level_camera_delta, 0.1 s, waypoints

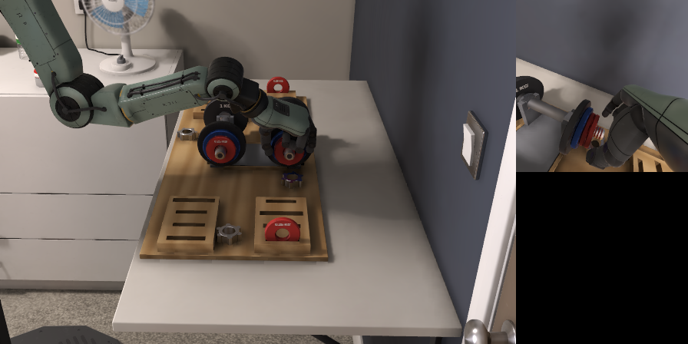R 76 633 1273, 7 94 35, 100 -7 -2, 50, tips 18 9 149, 19 103 150, 8 53 78, -13 51 69. Base. Camera 738, 0 48 88, 100 -1 0

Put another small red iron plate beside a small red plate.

R499490463499500500506t500496500i500504500m500500507r500497508 B500500500
